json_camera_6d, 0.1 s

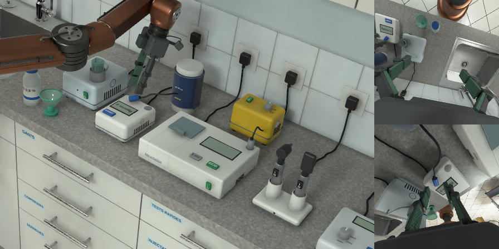R -161 -132 2002, -37 83 42, 39 55 -74, 43. L -437 -460 1992, -12 82 56, -82 -40 42, 138. Camera 1160, 12 -82 -56
{"right": {"position": [-0.161, -0.132, 2.002], "rotation": [0.842, 0.109, 0.528, 0.390, 0.553, -0.736], "gripper": 0.043}, "left": {"position": [-0.437, -0.460, 1.992], "rotation": [-0.566, 0.404, -0.719, -0.816, -0.398, 0.419], "gripper": 0.138}}

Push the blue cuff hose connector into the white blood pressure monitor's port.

{"right": {"position": [-0.164, -0.107, 2.020], "rotation": [0.844, 0.117, 0.523, 0.381, 0.556, -0.739], "gripper": 0.038}, "left": {"position": [-0.437, -0.460, 1.992], "rotation": [-0.566, 0.404, -0.718, -0.816, -0.398, 0.419], "gripper": 0.138}}
